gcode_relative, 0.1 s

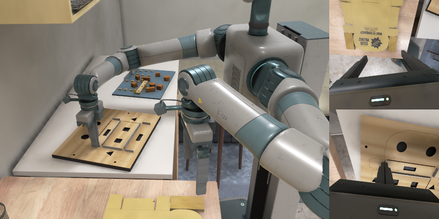R 648 -61 31, 1 0 -100, -42 -91 -1, 1. L 353 365 207, 0 0 -100, 0 -100 0, 128. Base. Camera 516 980 761, -12 -86 -50, -99 16 -3

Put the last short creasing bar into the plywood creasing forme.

T1 G91 G1 X0.4 Y0.0 Z5.7 A0.1 B0.3 C0.0 S10.8
T2 G91 G1 X0.7 Y0.0 Z-0.2
